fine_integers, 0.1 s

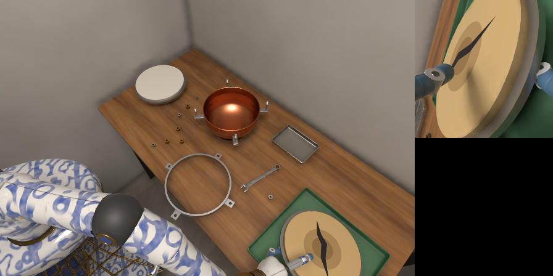R 714 -352 816, 87 5 -50, -50 -1 -87, 71, tips 0 -43 147, 38 22 146, -37 22 147. Base. Camera 488 -382 1642, 13 54 -83, 94 -34 -7
71432,-35162,81643,-15989,15449,-8720,7077,0,-4311,14680,3796,2182,14639,-3727,2197,14656,0,0,0

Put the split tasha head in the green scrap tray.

70691,-35081,80434,-17182,16645,-7519,6961,0,-4300,14679,3778,2162,14632,-3680,2135,14649,-7,0,-1
